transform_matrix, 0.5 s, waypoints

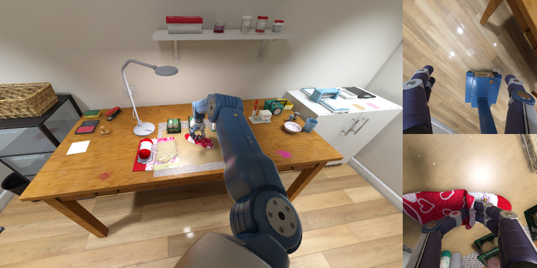R 559 -629 24, 10 -1 -99, 97 24 10, 5, tips 0 -10 142, 12 11 144, -12 13 145. L 659 225 197, 0 0 -100, 0 -100 0, 126, tips 0 75 145, 12 -74 147, -12 -74 147. Camera 128 -69 678, 43 -61 -66, -81 -59 2
right matrix: -0.240 0.965 0.103 0.559 0.970 0.243 -0.015 -0.629 -0.039 0.097 -0.995 0.024; gripper: 0.005; thumb: 0.000 -0.010 0.142; index: 0.012 0.011 0.144; middle: -0.012 0.013 0.145
left matrix: 1.000 0.001 -0.004 0.659 0.001 -1.000 0.001 0.225 -0.004 -0.001 -1.000 0.197; gripper: 0.126; thumb: 0.000 0.075 0.145; index: 0.012 -0.074 0.147; middle: -0.012 -0.074 0.147

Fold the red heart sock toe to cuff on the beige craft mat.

right matrix: -0.232 0.965 0.126 0.552 0.972 0.235 -0.005 -0.630 -0.034 0.121 -0.992 0.026; gripper: 0.000; thumb: 0.000 -0.006 0.142; index: 0.012 0.006 0.144; middle: -0.012 0.008 0.144
left matrix: 1.000 0.001 -0.001 0.659 0.001 -1.000 0.001 0.225 -0.001 -0.001 -1.000 0.197
